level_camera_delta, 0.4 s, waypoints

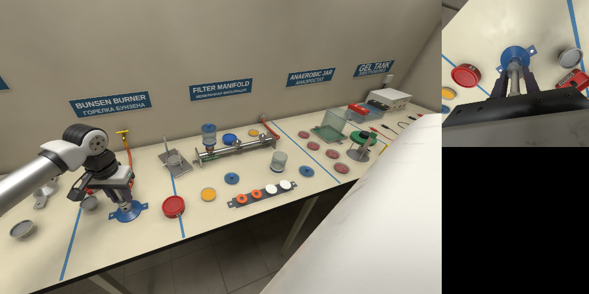R -301 465 324, 0 100 1, -100 0 0, 32. Base. Camera 535, 0 63 78, 100 0 0

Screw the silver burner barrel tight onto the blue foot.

R499500498500602501490 B500500500
